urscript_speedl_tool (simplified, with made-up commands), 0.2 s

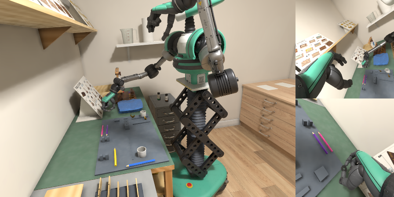R -316 480 1115, -3 100 -1, -83 -3 -56, 9, tips 18 29 107, 18 63 109, 6 45 65, -10 41 58, -21 41 52. L 42 -11 758, -37 87 33, 63 50 -59, 57, tips 15 -11 124, 23 -83 126, 6 -82 126, -10 -40 66, -21 -39 59. Base. Camera 1315, -3 34 94, 100 8 0

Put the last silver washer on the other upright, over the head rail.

right: speedl(in_tool([-0.118, -0.114, -0.161, -0.01, 0.00, 0.02]), a=5)
right: rq_move(255)
right: set_thumb([0.000, 0.000, 0.000])
right: set_index([0.000, 0.000, 0.000])
right: set_middle([0.000, 0.000, 0.000])
right: set_ring([0.000, 0.000, 0.000])
right: set_little([0.000, 0.000, 0.000])
left: speedl(in_tool([0.000, 0.000, 0.000, 0.00, 0.00, 0.00]), a=5)
left: rq_move(104)
left: set_thumb([0.000, 0.000, 0.000])
left: set_index([0.000, 0.000, 0.000])
left: set_middle([0.000, 0.000, 0.000])
left: set_ring([0.000, 0.000, 0.000])
left: set_little([0.000, 0.000, 0.000])
set_base([0.000, 0.000, 0.00])
